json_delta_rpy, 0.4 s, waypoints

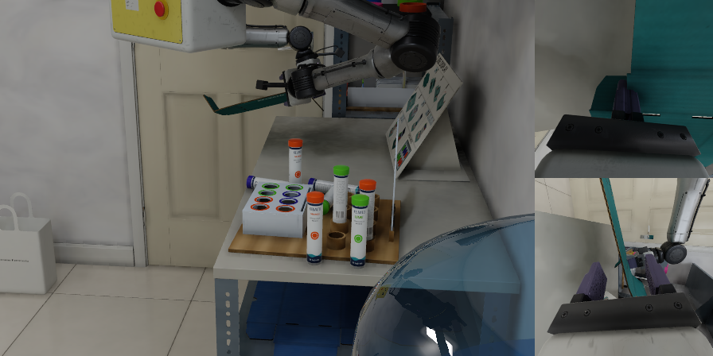R 364 -21 1069, 49 82 -31, 8 32 95, 61. L 586 64 1008, 5 -40 -91, -88 -45 15, 0. Base. Camera -1097 -1388 1528, 67 66 -34, 70 -71 0

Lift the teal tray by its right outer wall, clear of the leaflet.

{"right": {"position": {"x": 9.8, "y": 20.4, "z": -8.8}, "rotation": {"roll": -1.2, "pitch": -1.5, "yaw": -0.8}}, "left": {"position": {"x": -5.4, "y": 22.0, "z": 0.5}, "rotation": {"roll": 0.1, "pitch": 0.3, "yaw": 6.2}}}
